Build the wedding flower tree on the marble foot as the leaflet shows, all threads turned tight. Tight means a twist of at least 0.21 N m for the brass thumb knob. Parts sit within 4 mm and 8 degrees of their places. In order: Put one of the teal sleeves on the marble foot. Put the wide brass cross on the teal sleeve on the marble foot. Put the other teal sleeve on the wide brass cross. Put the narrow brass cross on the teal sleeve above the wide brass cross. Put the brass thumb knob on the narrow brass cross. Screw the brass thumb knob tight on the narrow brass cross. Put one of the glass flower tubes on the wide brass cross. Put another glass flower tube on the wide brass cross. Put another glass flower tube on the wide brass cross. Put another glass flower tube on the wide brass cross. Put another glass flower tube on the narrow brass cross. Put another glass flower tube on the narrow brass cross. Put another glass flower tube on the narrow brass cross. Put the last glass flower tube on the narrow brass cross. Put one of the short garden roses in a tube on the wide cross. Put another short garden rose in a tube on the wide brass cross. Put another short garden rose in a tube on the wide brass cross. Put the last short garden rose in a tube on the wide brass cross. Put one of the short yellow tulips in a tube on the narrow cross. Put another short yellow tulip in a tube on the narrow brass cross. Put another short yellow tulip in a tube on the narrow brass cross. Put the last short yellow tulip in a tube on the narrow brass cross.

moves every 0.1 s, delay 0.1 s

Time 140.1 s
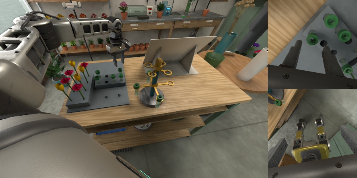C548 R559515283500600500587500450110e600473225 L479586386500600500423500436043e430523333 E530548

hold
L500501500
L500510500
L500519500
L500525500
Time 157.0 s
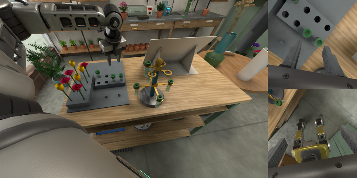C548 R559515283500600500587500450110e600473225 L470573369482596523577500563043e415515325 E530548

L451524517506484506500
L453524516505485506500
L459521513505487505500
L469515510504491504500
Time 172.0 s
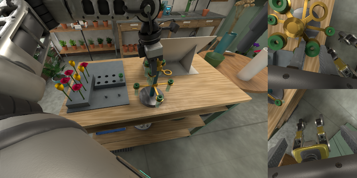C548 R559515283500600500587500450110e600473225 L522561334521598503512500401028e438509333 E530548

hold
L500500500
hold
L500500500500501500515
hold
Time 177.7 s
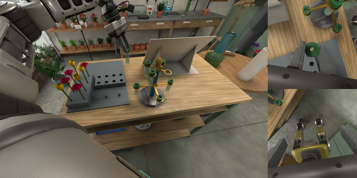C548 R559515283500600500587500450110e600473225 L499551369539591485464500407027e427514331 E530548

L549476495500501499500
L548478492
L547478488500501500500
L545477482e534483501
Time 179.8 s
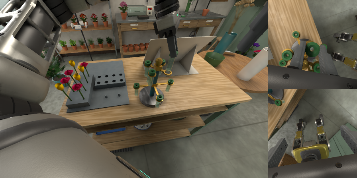C548 R559515283500600500587500450110e600473225 L540543336539591484461500408027e448506334 E530548

L500522500
L500527500
L499530500
L499528500
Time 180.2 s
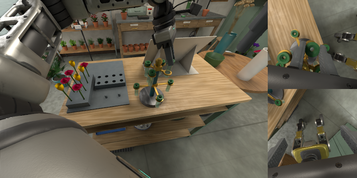C548 R559516283500600500587500450110e600473225 L540554336539591484461500408027e447510335 E530548

L500520500
L500512500
L500506500
hold
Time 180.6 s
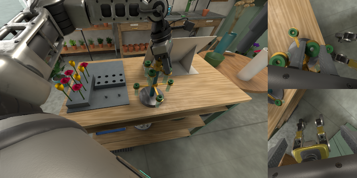C548 R559515283500600500587500450110e600473225 L540561336539591483461500408027e447513336 E530548

hold
L500500500500500500516
hold
hold
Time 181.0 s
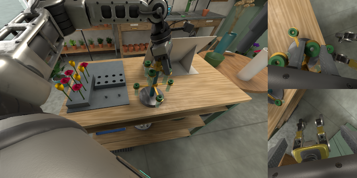C548 R559515283500600500587500450110e600473225 L540562336539591484461500408043e447513336 E530548

hold
L499498501
L495489502
L491478504
L488465505
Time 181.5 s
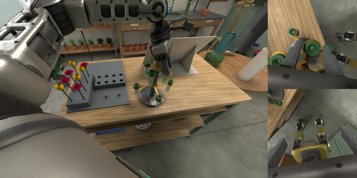C548 R559516283500600500587500450110e600473225 L538559337539591484461500408043e445511335 E530548

L484458507
L475464510501501502500e485484493
L465477513502502504500
L456494516502503505500
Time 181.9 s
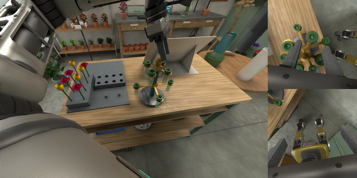C548 R559515283500600500587500450110e600473225 L530543340537591484460501408043e439506333 E530548

L450507518502503505500
L448514519502503505500
L449516519502503506500
L449517519503503506500
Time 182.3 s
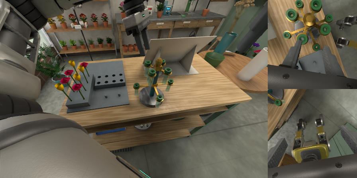C548 R559515283500600500587500450110e600473225 L509546348530594486456501410043e425510329 E530548

L449517519503502506510e473508488
L449517519503502506500e474508487
L449516519503503505500e476510487
L449517519502503505500e478510487
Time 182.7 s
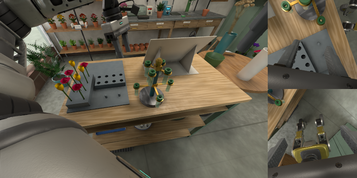C548 R559515283500600500587500450110e600473225 L487553356522597489453501412053e414515324 E530548

L449516520503503506500
L449516519503503506500
L449516519503502505500
L449517519503502505500
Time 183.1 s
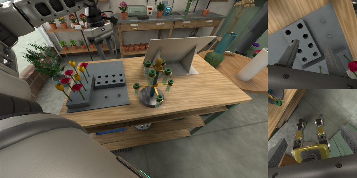C548 R559516283500600500587500450110e600473225 L468560363515598492449500414053e407518320 E530548

L450517519503503506500
L450516519503503506500
L450516519503503505500
L451515519504502505500
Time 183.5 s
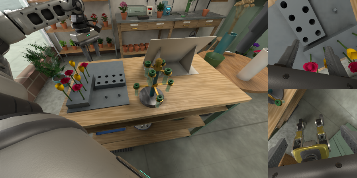C548 R559516283500600500587500450110e600473225 L443567373506600496445500416053e401522314 E530548

L454514518504502505500
L464511514503502504500
L475508510502502503500
L487504505
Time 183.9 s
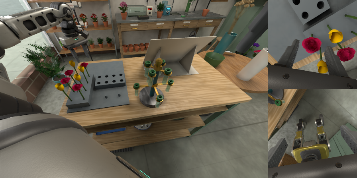C548 R559516283500600500587500450110e600473225 L426573379501600500443500418053e399524312 E530548

hold
L500500500
hold
L501502500
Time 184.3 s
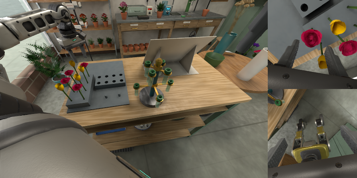C548 R559516283500600500587500450110e600473225 L424574380500600501442500418053e399524312 E530548

L502510500
L504518500
L504524501
L502525501500500499497
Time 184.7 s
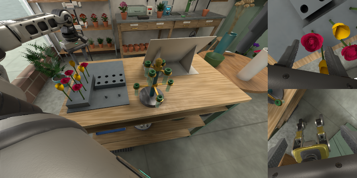C548 R559516283500600500587500450110e600473225 L425580380500600501442500418053e399525313 E530548

L500519500
L500511499500500500497
L501505500
L501501500500500500497
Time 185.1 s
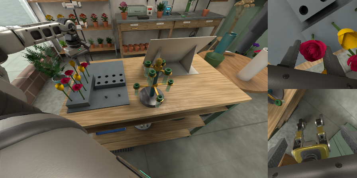C548 R559516283500600500587500450110e600473225 L425586380500600500442500418047e400526313 E530548

L500500500
L500500500500500500497
L500500500
L500500500500500500497
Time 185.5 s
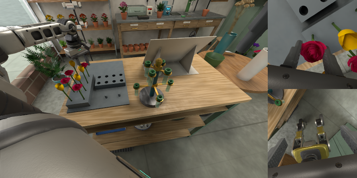C548 R559516283500600500587500450110e600473225 L425586380500600500442500418041e400526313 E530548

hold
L500499500500500500497
hold
hold
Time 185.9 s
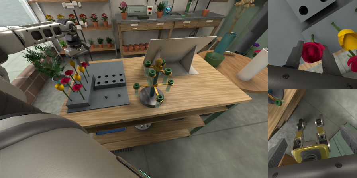C548 R559516283500600500587500450110e600473225 L425586380500600500442500418035e400526313 E530548

hold
L500500500500500500497
L500500500500500500496
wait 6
L500490500
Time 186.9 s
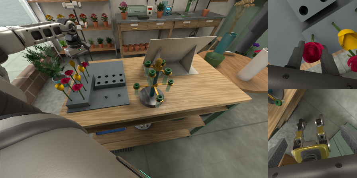C548 R559516283500600500587500450110e600473225 L425586380500600500442500418032e400526313 E530548

L500480500
L500473500
L502470498
L510469492500498500500
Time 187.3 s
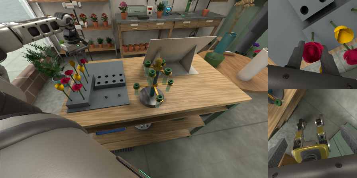C548 R559516283500600500587500450110e600473225 L425577380500600500442500418032e399524313 E530548

L520471484500495500500
L530476475499493500500
L537481470499492499500
L540485468500492499500e499496497
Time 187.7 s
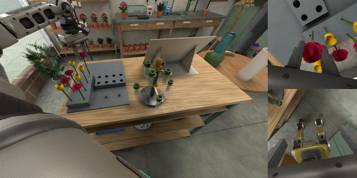C548 R559516283500600500587500450110e600473225 L433567374500600500448500415032e398524311 E530548

L541488467500491500500e501494499
L541490466499491500500
L541491466499491499500
L542491467499491499500
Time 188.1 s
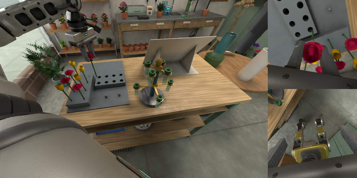C548 R559516283500600500586500450110e600473225 L452560358500600500460500408032e399521312 E530548

L542492467499491499500
L542491467499491499500
L541491467500491499500e517486514
L541491467500491499500
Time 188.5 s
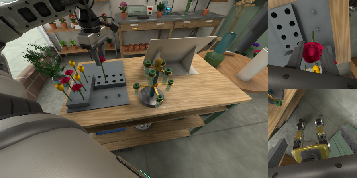C548 R559516283500600500587500450110e600473225 L470557344501600500473500404032e405517318 E530548

L541491467499491499500
L542491467499491499500
L542491468500491499500e535480517
L544492471500491499500e539478516
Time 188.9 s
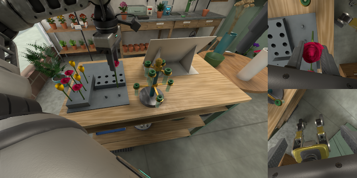C548 R559516283500600500587500450110e600473225 L487553330502600500485501401032e418510325 E530548

L546493475499491499500e544478515
L550494482499491499500e549479513
L552495488500491499500
L553497495500491499500
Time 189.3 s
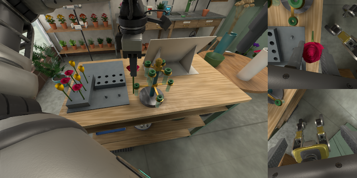C548 R559516283500600500587500450110e600473225 L508550320502600500499500400032e438500331 E530548

L552499500500491499500
L545504504500493499500
L537507505500495499500
L523509505500497499500
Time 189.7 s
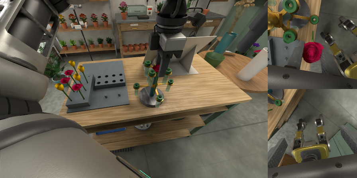C548 R559515283500600500587500450110e600473225 L528550320503600501510500401032e457499332 E530548

L510508502
L502505501
L500502501
hold
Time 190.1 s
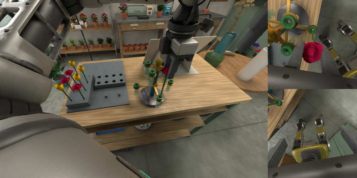C548 R559515283500600500587500450110e600473225 L533553321503600501512500401032e460500332 E530548

hold
L500505500500499500500
L500511499
L500515499500500501500
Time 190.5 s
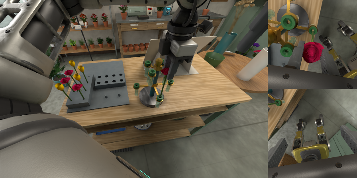C548 R559515283500600500587500450110e600473225 L533555321503600501513500401032e460501333 E530548

L500517500
L500523500
L499529500e501510503
L500530500e501510503
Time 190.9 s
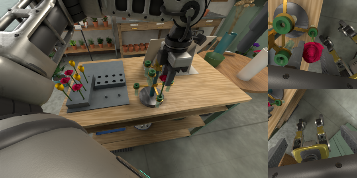C548 R559515283500600500587500450110e600473225 L533565321502600501513500401032e461504334 E530548

L500527499
L500520499
L500513500
hold
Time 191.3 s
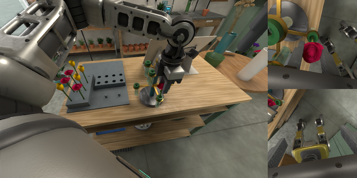C548 R559515283500600500587500450110e600473225 L533573321502600501513500401032e461507335 E530548

L500502500
L500500500
hold
L500500500500500500521
hold
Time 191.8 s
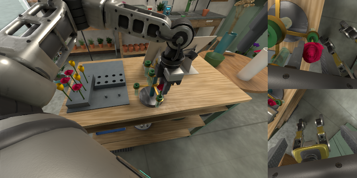C548 R559515283500600500587500450110e600473225 L533574321503600501513500401033e462508335 E530548

L500500500
hold
L500498500
L500488500
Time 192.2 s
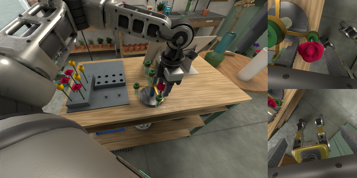C548 R559515283500600500587500450110e600473225 L533574321503600501512500401053e462508335 E530548

L499475500
L499460500
L496453501500499500500
L483459505500496498500
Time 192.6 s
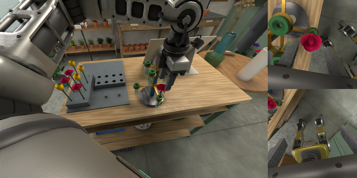C548 R559515283500600500587500450110e600473225 L532559321503600501513500401053e459502333 E530548

L467472509501492497500
L455487513501488496500e446498495
L449498515501487495500e440505492
L447504515501486495500
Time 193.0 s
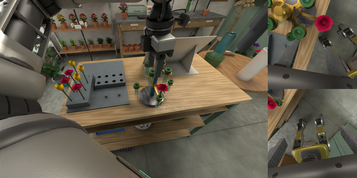C548 R559515283500600500587500450110e600473225 L515552326509600503528501404053e438501331 E530548

L446506515502486496500
L446506516502486496500
L447506516502486496500
L447507516502486496500
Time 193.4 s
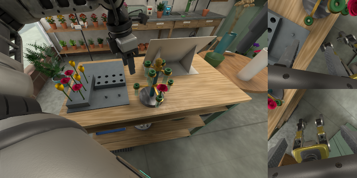C548 R559516283500600500587500450110e600473225 L492555332515599508547500412053e413511322 E530548

L446507516503487496500
L446506517503487496500
L446506517503486497500
L446507517503486497500
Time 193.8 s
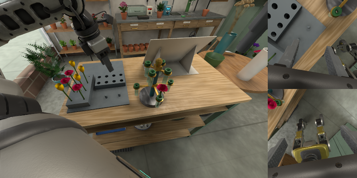C548 R559516283500600500587500450110e600473225 L469557340519597516564500423053e394524306 E530548

L446507516504486497500e477530458
L445506517504486497500
L446506517504486497500
L445507517504486497500
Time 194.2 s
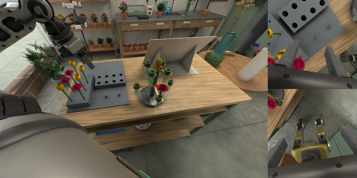C548 R559516283500600500587500450110e600473225 L449560346520595524577500436053e387533292 E530548

L446507517504486498500e493520469
L446507516504486498500e497518475
L447509516505487498500e498515476
L450516515505488498500e499512478
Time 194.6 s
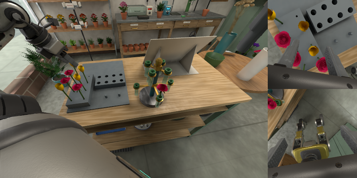C548 R559515283500600500587500450110e600473225 L423563354518592535589500455053e384543276 E530548

L456523513504489499500e500510481
L472525509502492500500e500508486
L487522505501496500500
L496513502
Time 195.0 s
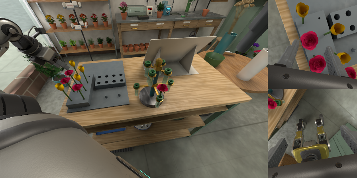C548 R559515283500600500586500450110e600473225 L410573358514591540594500466053e384546270 E530548

L499504500
hold
hold
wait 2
L502509504
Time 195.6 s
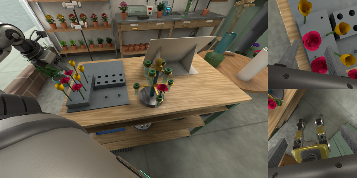C548 R559515283500600500587500450110e600473225 L409574358514591540594500466053e383547269 E530548

L503518508
L503523510
L502522510501500500497e501502504
L502517507e502503505
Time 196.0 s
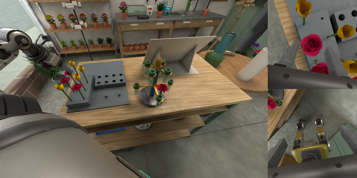C548 R559515283500600500587500450110e600473225 L410582361514591540594500466053e384546271 E530548

L501510504
L501504502500500500497
hold
L500500500500500500497
